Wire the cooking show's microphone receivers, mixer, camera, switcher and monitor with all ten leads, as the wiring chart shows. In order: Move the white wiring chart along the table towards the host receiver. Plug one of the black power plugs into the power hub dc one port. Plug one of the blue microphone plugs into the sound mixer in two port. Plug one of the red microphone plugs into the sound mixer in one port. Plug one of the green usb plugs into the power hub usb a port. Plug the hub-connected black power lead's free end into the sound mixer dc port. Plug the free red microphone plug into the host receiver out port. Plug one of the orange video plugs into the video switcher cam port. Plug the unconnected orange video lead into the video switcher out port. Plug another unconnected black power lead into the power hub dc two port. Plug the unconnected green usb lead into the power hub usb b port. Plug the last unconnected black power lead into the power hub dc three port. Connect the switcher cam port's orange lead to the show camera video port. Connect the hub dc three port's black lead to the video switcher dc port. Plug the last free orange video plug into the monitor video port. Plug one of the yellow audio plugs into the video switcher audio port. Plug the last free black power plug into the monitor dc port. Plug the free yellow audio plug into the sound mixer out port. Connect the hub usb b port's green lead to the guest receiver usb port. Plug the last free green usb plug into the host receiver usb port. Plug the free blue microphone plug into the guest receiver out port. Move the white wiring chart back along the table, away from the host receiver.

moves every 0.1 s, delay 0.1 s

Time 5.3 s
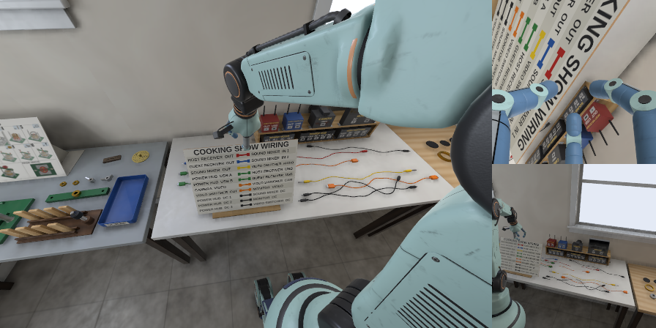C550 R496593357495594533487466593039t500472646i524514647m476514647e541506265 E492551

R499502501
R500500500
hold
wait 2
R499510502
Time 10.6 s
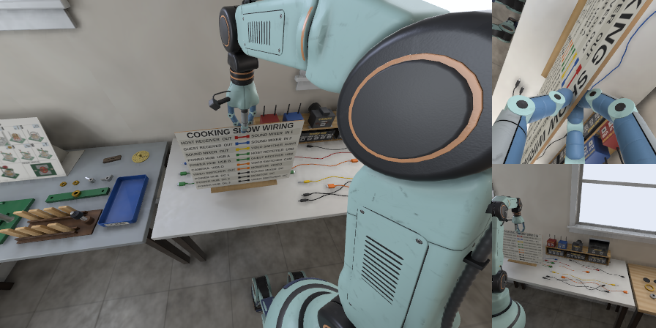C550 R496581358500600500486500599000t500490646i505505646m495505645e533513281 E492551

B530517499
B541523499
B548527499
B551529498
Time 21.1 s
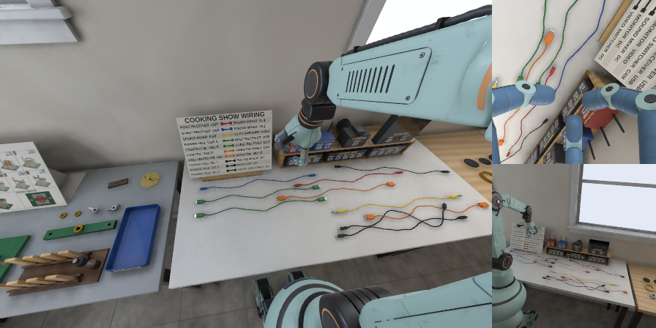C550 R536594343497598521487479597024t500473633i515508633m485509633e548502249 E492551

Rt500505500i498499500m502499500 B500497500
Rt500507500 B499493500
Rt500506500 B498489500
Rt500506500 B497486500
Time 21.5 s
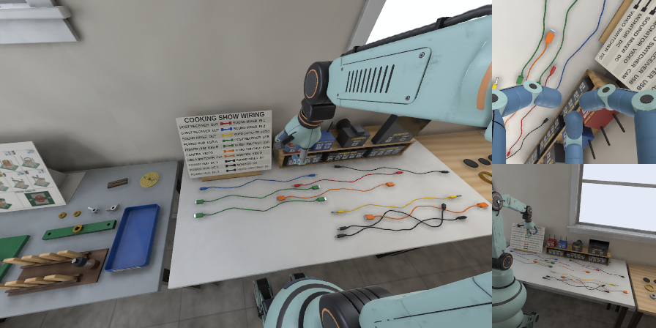C550 R536594343497598521487479597017t500480633i513507633m488507633e549502248 E492551

Rt500501499i499499499m501499499 B497483500
Rt500504497i493496495m506496495 B497479500
Rt500502500i500500499m499500500 B496476500
Ri501501501m498501501 B496473500
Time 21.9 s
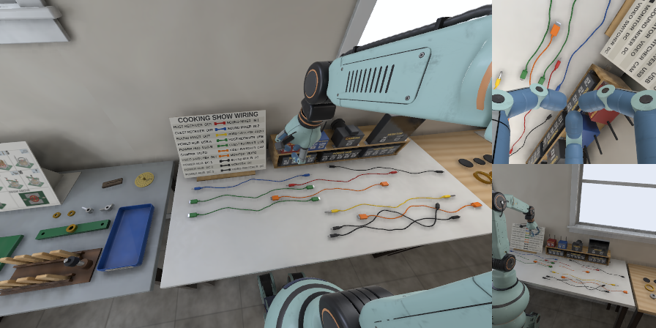C550 R536594343497598521487479597009t500484631i510505631m490505631e550502249 E492551

Rm497502502 B495471501
B495469501
B495467500
B495465500
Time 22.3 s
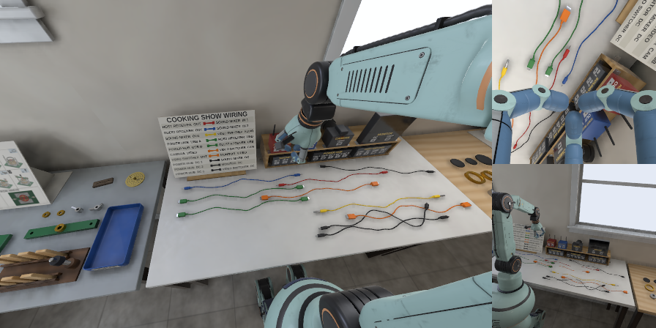C550 R536594343497598521487479597012t500485633i512507632m488507632e550502249 E492551

B494463500
B494463500
B494462500
B494462501
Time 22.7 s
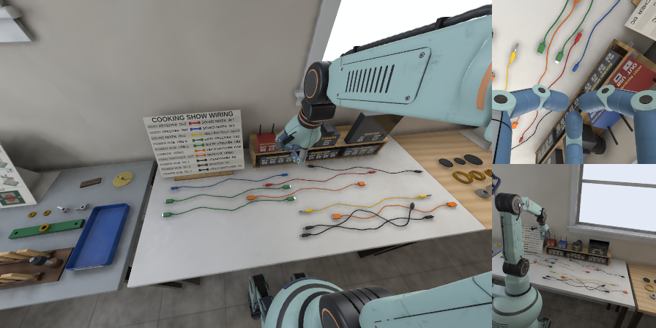C550 R536594343497598521487479597012t500485633i512507632m488507632e550502249 E492551

B493462501
B493463500
B494463500
B495464500
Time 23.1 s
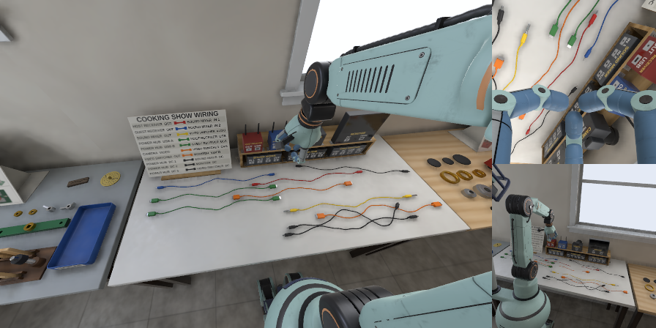C550 R536594343497598521487479597012t500485633i512507632m488507632e551502249 E492551

B495466500
B495468500
B495470501
B495472501
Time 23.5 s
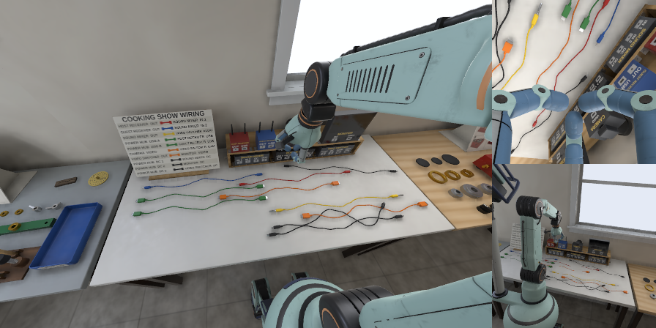C550 R536594343497598521487479597012t500485633i512507632m488507632e550502249 E492551

B496474500
B496478500
B497481500
B498485500
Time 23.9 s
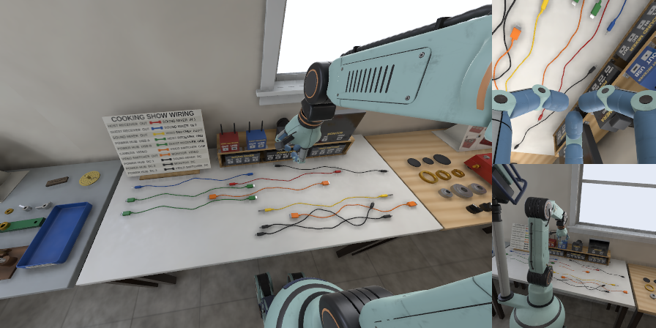C550 R536594343497598521487479597012t500485633i512507632m488507632e549502249 E492551

B498488500
B498492500
B499495500
hold
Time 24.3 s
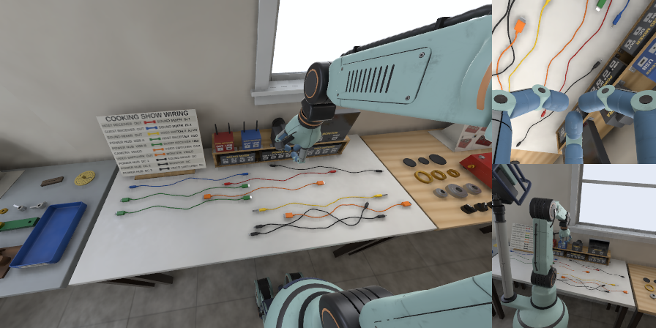C550 R536594343497598521487479597012t500485633i512507632m488507632e548502249 E492551

hold
hold
R500504499e500504500
R500511499e500511500
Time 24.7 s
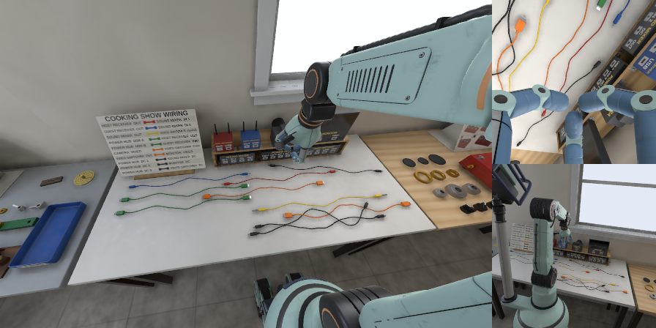C550 R536594343497598521487479597012t500485633i512507632m488507632e549503249 E492551

R500518499e500519500
R500522499500500500500e500522500
R500524500e500522501
R500523501e500521501
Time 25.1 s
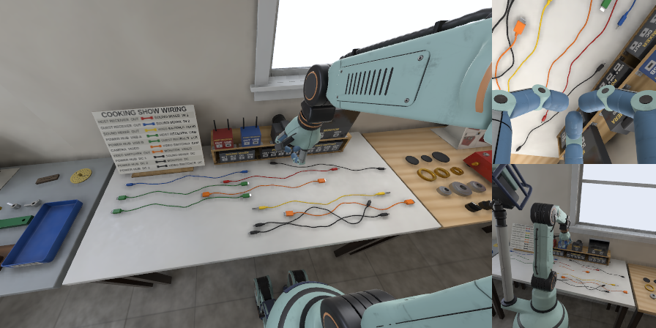C550 R536595342497598521487479597012t500485633i512507632m488507632e548504249 E492551

R500521501e500520500
R500518500e500520499
R500519500e500520500
R500520500e500520500
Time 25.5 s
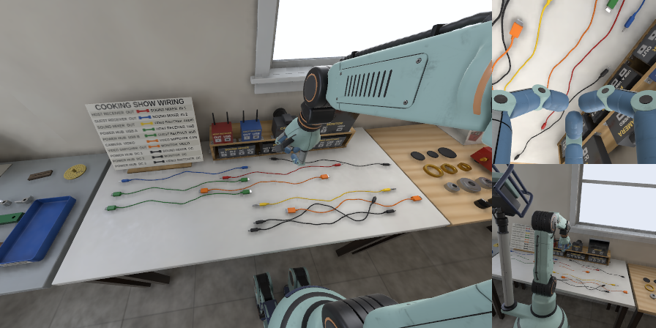C550 R536595342497598521487479597012t500485633i512507632m488507632e548504248 E492551

R500521501e500520500
R500518501e500520499
R500512500e500518497
R500505500
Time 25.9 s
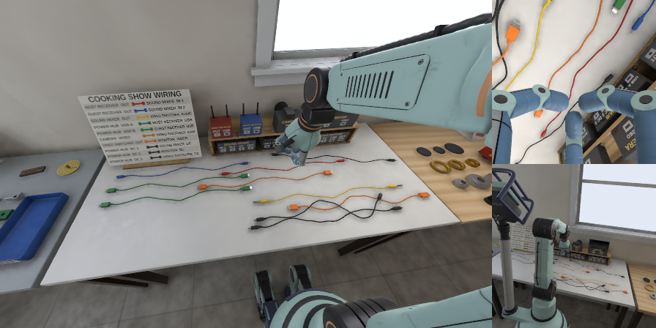C550 R536595341497598521487479597012t500485633i512507632m488507632e549503247 E492551

hold
hold
hold
hold
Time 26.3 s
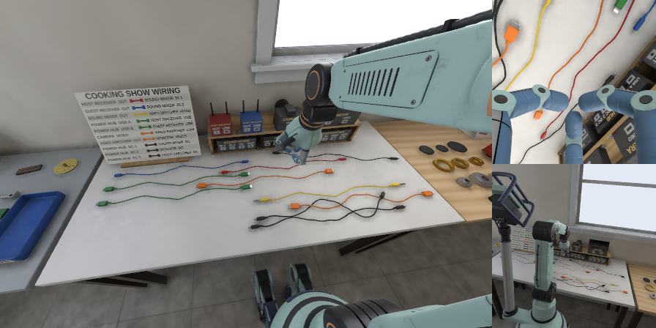C550 R536594341497598521487479597012t500485633i512507632m488507632e549502247 E492551

E500499
E500490
E500478
E500474
hold
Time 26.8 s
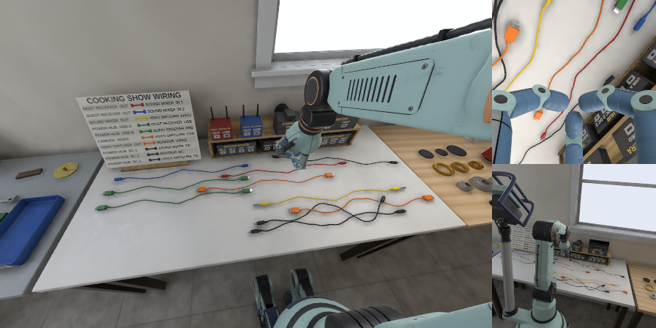C547 R536595340497598521487479597012t500485633i512507632m488507632e549503246 E492548

hold
hold
hold
hold
hold
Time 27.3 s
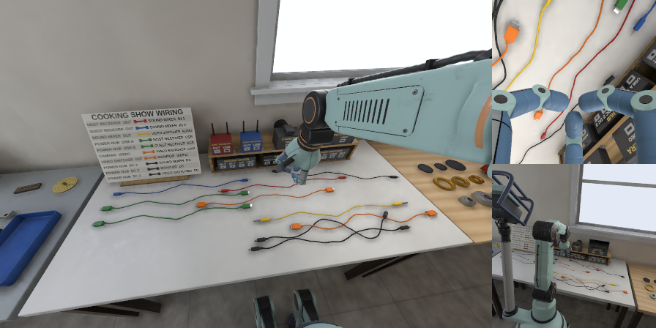C544 R536596339497598521487479597012t500485633i512507632m488507632e549504245 E492545

hold
R501507511502500500500
R501516523503500500500
R501523532503500501500
R502527535504500501500
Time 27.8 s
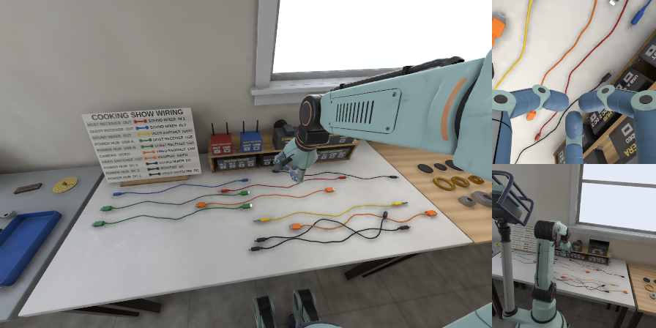C544 R537602348496597524488476596012t500485633i512507632m488507632e548506254 E492545

R503529536505500500500
R502529537505500500500
R501528537505500501500
R502529536506500501500
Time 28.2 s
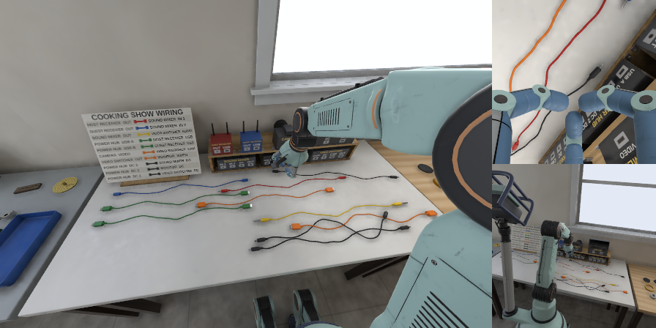C544 R538615364496595529488470595012t500485633i512507632m488507632e546511270 E492545

R502529536506500500500
R502529536505500500500
R502530531505500501500
R501530525505500501500
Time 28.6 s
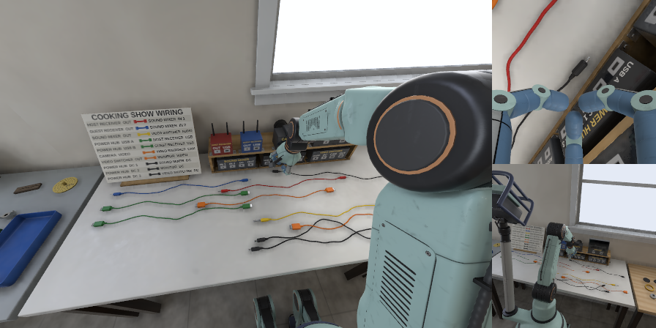C544 R539628379495593536488464592012t500485633i512507632m488507632e546520285 E492545

R501525514
R500519506502500500500
R500510501
hold
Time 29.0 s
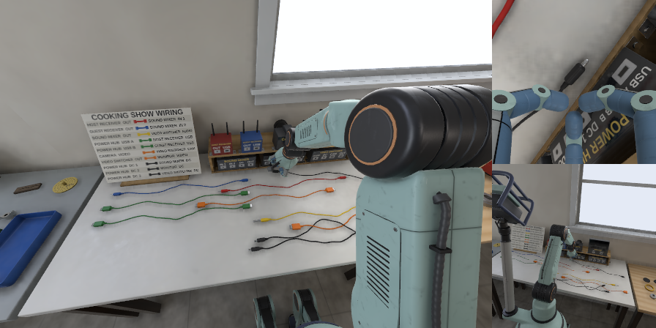C544 R539636383495592539488461591012t500485633i512507632m488507632e546524291 E492545

R500500500
hold
Rt500506504
Rt500507503
Rt500513495
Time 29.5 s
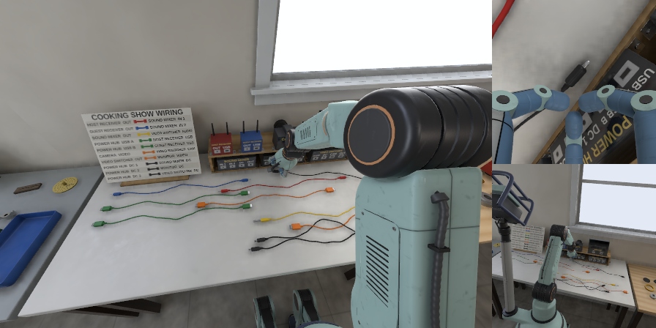C544 R539636383495592539488461591009t500489636i512507632m488507632e546524291 E492545

Rt500516491
Rt500515490
Rt500514489
Rt500514488
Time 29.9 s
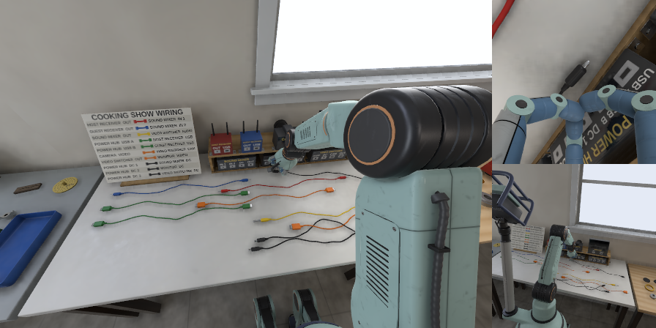C544 R539636383495592539488461591008t500506626i513508633m487508633e546524291 E492545

Rt500513488
Rt500512487
Rt500511486
Rt500509487
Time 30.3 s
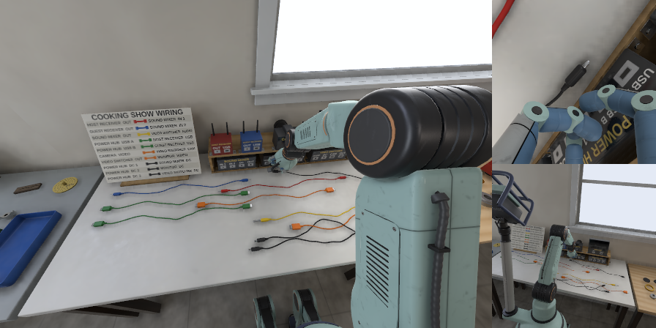C544 R539636383495592539488461591018t500522609i512508633m488507632e546524291 E492545

hold
Rt500502495
Rt500501498
R500502501
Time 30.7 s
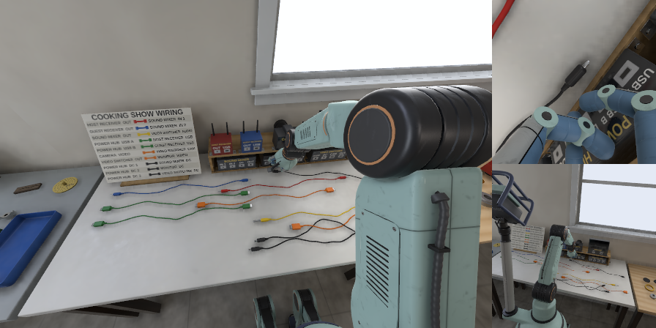C544 R539636383495592539488461591021t500528600i512507633m488507632e546524291 E492545

R499504502t500500501
R499505503t500500501
R499505504
R500505503t500500498
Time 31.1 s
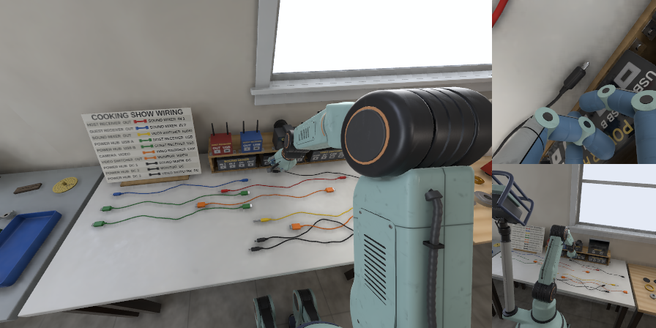C544 R539638385495592539488461591022t500528601i512507633m488507632e545525293 E492545

R500505503
R499505503
R499505503
R499505503
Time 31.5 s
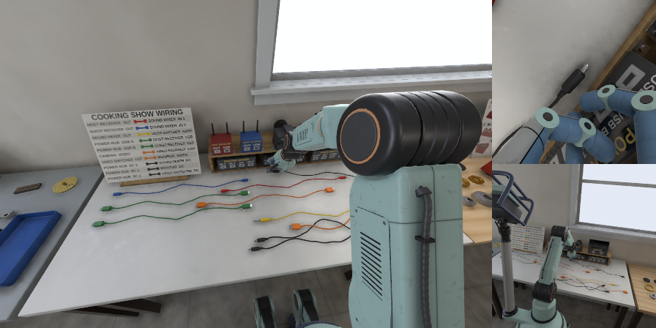C544 R538640386495592539488461591022t500528599i512507633m488507632e545527294 E492545

R500505503
R500504503t500500501
R500504502t500500502
R499505501
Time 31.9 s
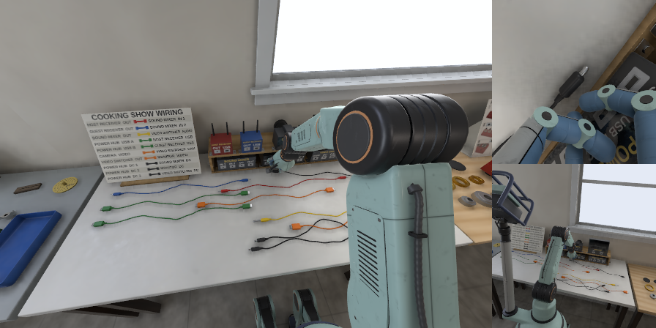C544 R538642387495592539488461591022t500528600i512507633m488507632e545528296 E492545

R499506501
R500506500t500500498
R501506500
R500506500
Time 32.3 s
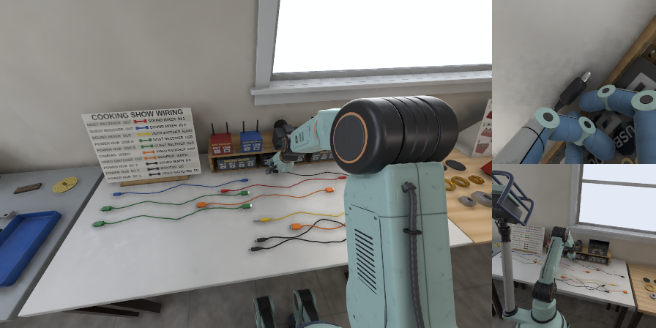C544 R538645387495592539488461591022t500528599i512507633m488507632e545530297 E492545

R500506500
R500505500
R500505500t500500501
R500500500
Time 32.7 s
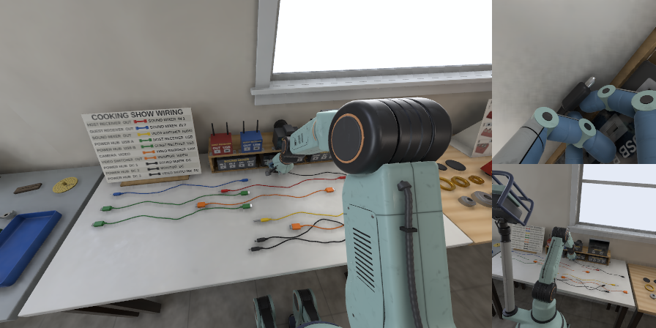C544 R538646388495592539488460591021t500528599i512508632m488507632e545530298 E492545

Rt500500502
Rt500500502
hold
Rt500500498
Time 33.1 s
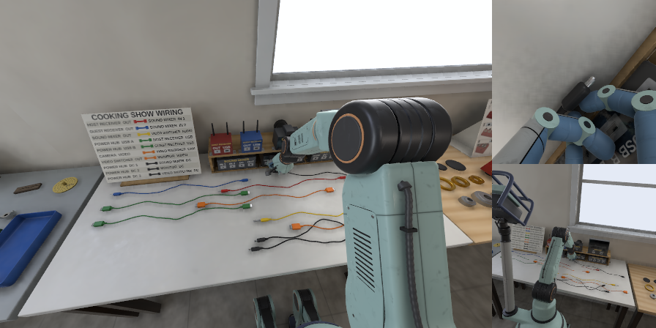C544 R538646387495592539488461591021t500528601i512508632m488507632e545530298 E492545

hold
R501500498
R501499495
R501499491
R502499488t500500501
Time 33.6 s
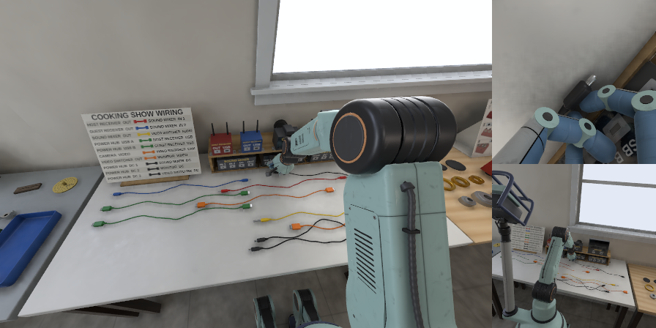C544 R539646385495592539488461591021t500528599i512508633m488507632e545529297 E492545

R502500485
R502500483t500500502
R502500484t500500502
R502500486
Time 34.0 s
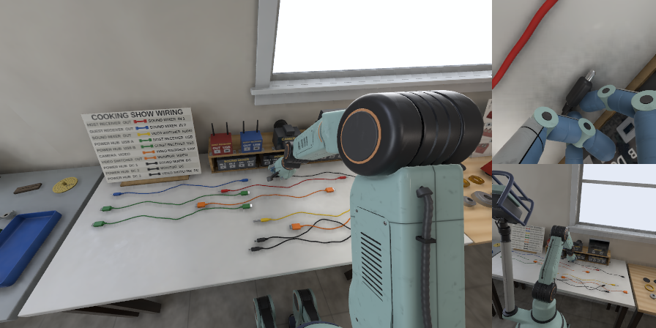C544 R539646378495592539488461591021t500528601i512508633m488507632e545526293 E492545

R502500489t500500498
R501500492
R501497497
R500492500
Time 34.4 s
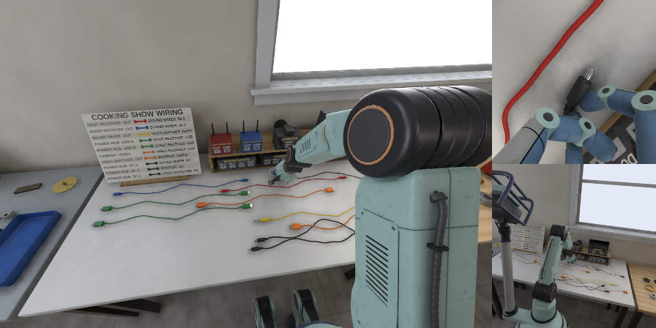C544 R540645375495592539488461591021t500528599i512507633m488507632e546524291 E492545

R500488502
R500486501t500500501
R500488500
R500494500t500500502
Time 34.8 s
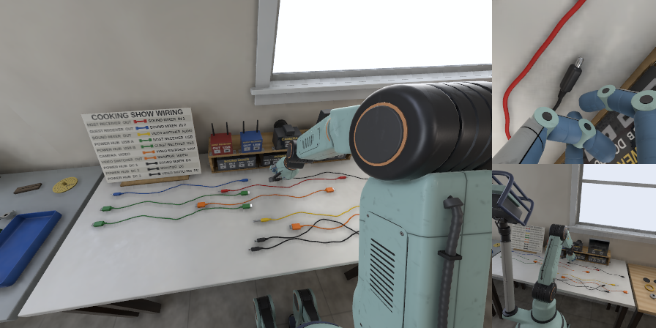C544 R540640375495592539488461591021t500528600i512507633m488507632e546522288 E492545

Rt500500502
Rt500500501
Rt500500498
R500500500499496499500t500499497
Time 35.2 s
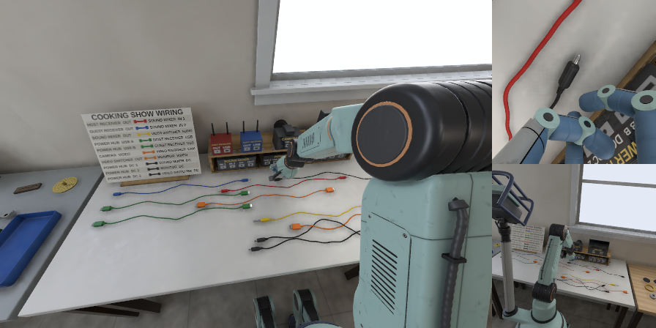C544 R540640375495592539488461591021t500528601i512507633m488507632e546522288 E492545

R500500499498489498500
R501500499497484498500
R502500499496482498500
R501500499496482497500t500501501
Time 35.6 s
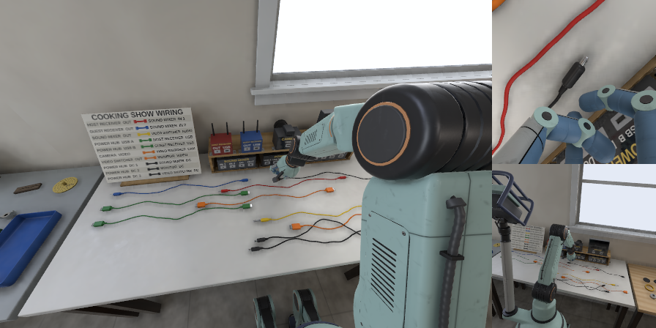C544 R540640375490594533468465588021t500527598i512507633m488507632e547522289 E492545

R501499500497482498500
R501500499497482498500t500501502
R501500499497482499500t500500502
R501500500497482499500
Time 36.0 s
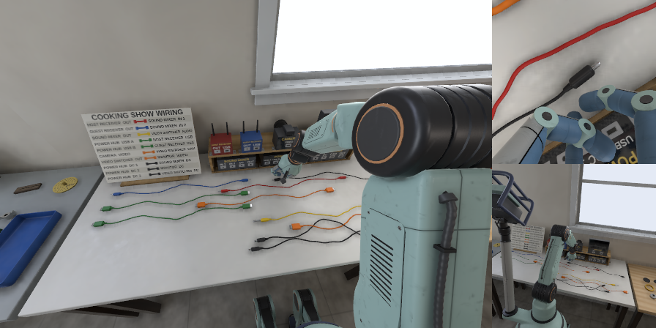C544 R540640374484596525444470577021t500528601i512507633m488507632e548524291 E492545

R501500500498482499500t500499498
R501501499498482500500
R501501499498483501500
R501500500499482501500
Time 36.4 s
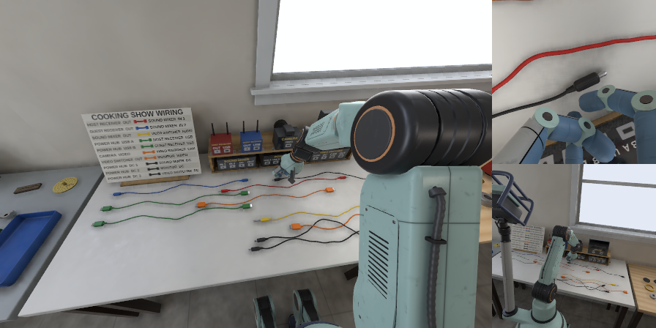C544 R541640374479596517425473560021t500527599i512507633m488507632e550526294 E492545

R500500500499482501500
R500500500499482501500t500501501
R501501500499482501500
R501501500500483502500t500501502
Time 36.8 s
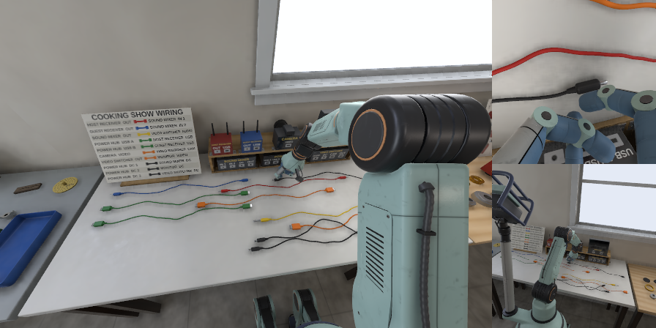C544 R541640373473596509412472537021t500528599i512507633m488507632e551529297 E492545

R500500500500483502500t500500502
R500500500500482503500
R500501500500482503500t500499498
R500501500500483503500
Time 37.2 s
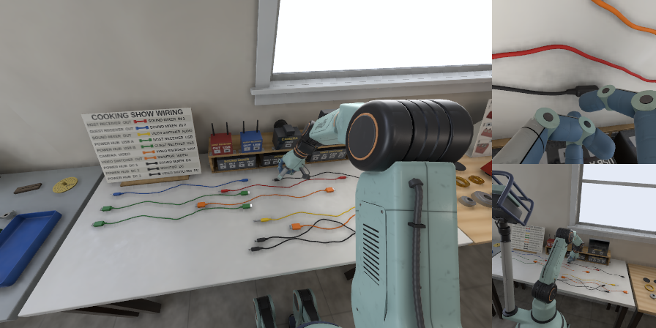C544 R540640373468595501406468512021t500528601i512507633m488507632e553532300 E492545

R500500500501483504500
R500501499501482504500
R500501500501482504500
R500501500501487504500t500501501
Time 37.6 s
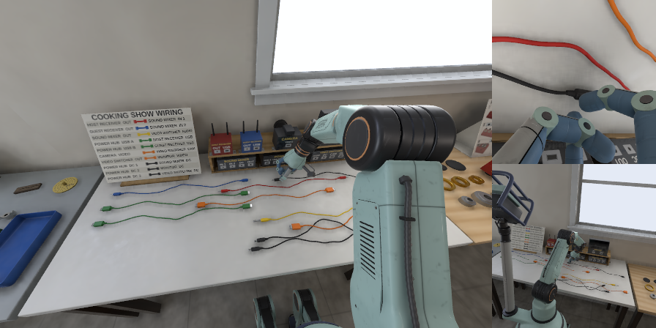C544 R540640373463593493408462486021t500527599i512507633m488507632e554536304 E492545

R500500500501494502500
Rt500501502
hold
hold
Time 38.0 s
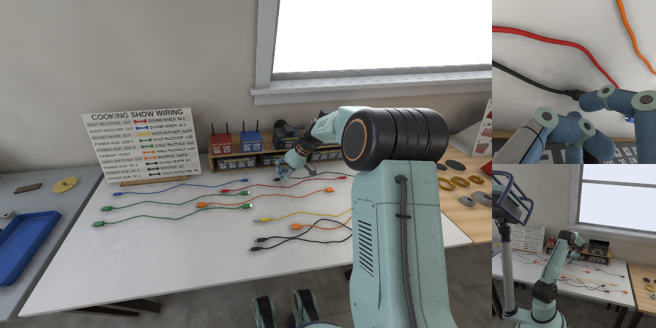C544 R540640373462592492410461481022t500528601i512507633m488507632e555536304 E492545

R500501500t500499499
R501503500499501500500t500499498
R502504500
R503504501500502500500
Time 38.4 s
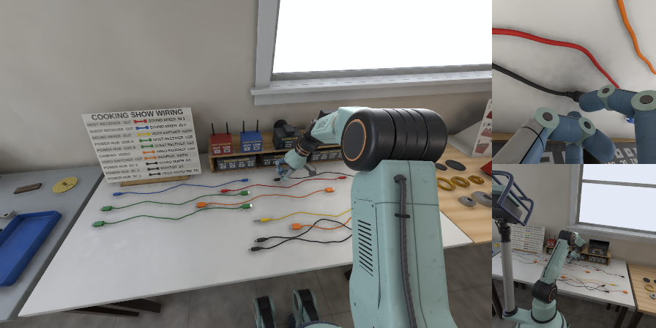C544 R541641373462592492410461482021t500527599i512507633m488507632e555537305 E492545

R503504501
R503505500500501500500t500500501
R502505500500501500500t500501501
R501505500t500501502
